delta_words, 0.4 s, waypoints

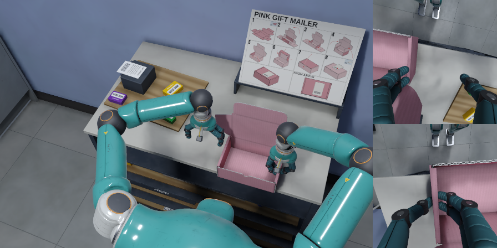R 241 1219 681, 0 100 0, -93 0 38, 4, tips 0 -9 145, 12 11 146, -12 11 147. L -24 1140 783, 0 100 7, -97 -1 24, 100, tips 0 59 146, 12 -58 147, -12 -58 146. Base. Camera 2129, -6 80 60, 100 8 0

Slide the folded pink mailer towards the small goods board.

R left 21 down 1 away 74 tipaway 0 close 4t500522488i500482492m500481491 L left 118 up 13 away 89 tipaway 11 ccw 21 tipright 1 open 1t500500500i500500500m500499500 B500500500
